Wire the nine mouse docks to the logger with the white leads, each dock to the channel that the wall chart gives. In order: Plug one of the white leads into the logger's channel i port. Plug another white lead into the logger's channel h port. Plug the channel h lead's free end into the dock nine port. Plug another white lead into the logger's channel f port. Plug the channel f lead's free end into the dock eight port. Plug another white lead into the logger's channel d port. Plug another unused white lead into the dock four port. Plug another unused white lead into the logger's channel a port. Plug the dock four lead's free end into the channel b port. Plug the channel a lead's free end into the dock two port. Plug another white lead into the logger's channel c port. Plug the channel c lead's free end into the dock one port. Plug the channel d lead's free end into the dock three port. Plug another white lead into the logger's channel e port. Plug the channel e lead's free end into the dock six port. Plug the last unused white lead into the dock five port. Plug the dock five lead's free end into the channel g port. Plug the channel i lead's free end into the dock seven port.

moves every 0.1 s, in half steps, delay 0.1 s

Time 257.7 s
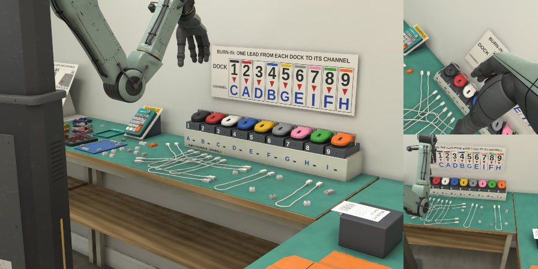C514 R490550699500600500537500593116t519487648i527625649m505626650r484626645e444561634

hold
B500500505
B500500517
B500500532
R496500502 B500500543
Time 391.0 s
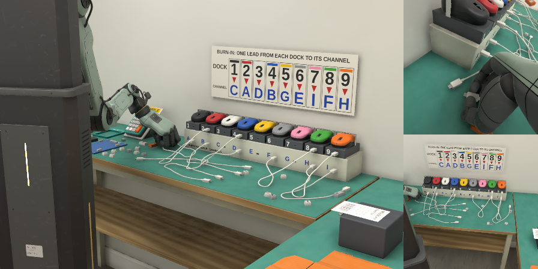C514 R467642758514593534586506449001t523541628i524569629m508552584r487549575e415591666

Rt501515494i503486493m500500496r500500497
Rt501515493i503485492m500500496r500501497
R500498500
R500492500m500501497r500501497
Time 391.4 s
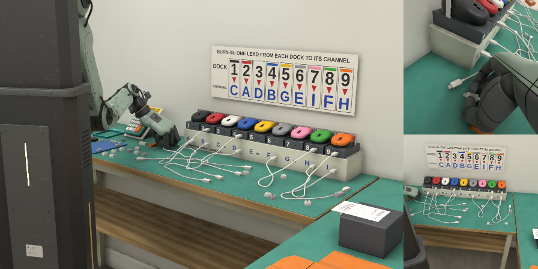C514 R467641758514593534586506449000t523541628i525569631m508552579r487549571e415591666

R503482499
R512468489500502500500
R524458478500504500500m500501499r500501498
R540450464498506499500
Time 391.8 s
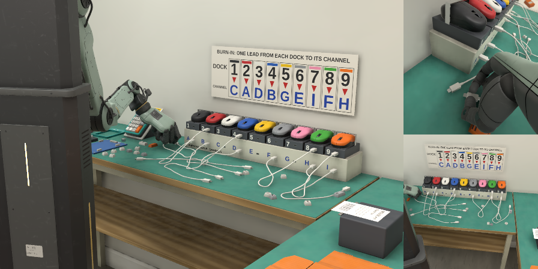C514 R470635755514593533585506447001t522541629i524569631m508553577r487550568e416592665

R555446452499508497500t502517491i503483490r500502499
R561446447499510497500t502518490i504481488
R560448444497510498500t502520489i503480487
R560450444497510498500t502521489i503479487
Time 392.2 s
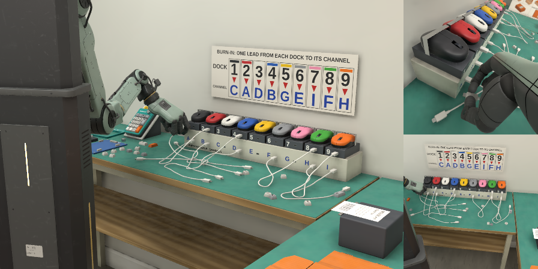C514 R481624745517593532582505443001t523541629i526569631m508554576r487552567e419593661

R563456443498510496500
R568468439496512495500
R572480437496512495500
R572490437498512496500
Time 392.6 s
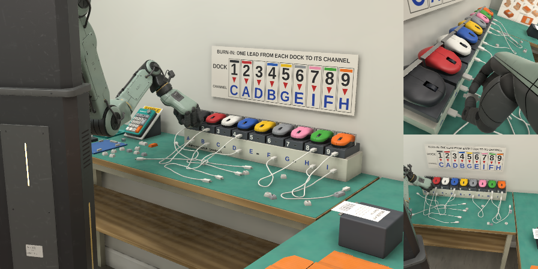C514 R495616732522593529577502436001t522541629i524569631m508554576r487552567e424593658

R570500436497512498500
R567516436497510498500
R561534442498510496500
R540558464
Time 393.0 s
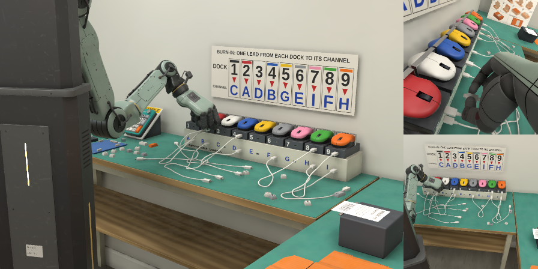C514 R513619716525594525571499430001t522541629i524569631m508554576r487552567e427594653

R518576483499504497500
R503572495
R498554499
R497528501
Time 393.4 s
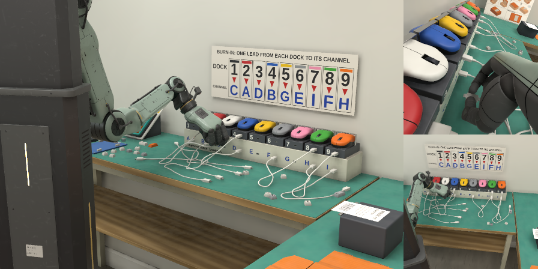C514 R515633714527593524570498428001t522541629i524569631m508554576r487552567e426596650

R499510502
hold
hold
R510498514502502494500
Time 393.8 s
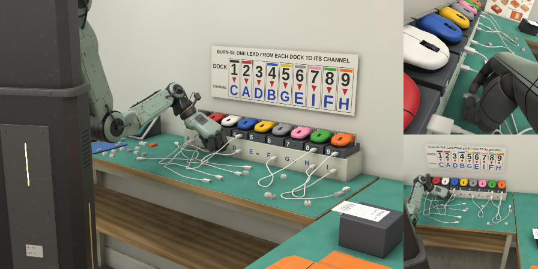C514 R515635714527593524570498428001t522541629i524569631m508554576r487552567e426596650

R520496525505504489500
R518496524504502491500
R514498516
R510500511
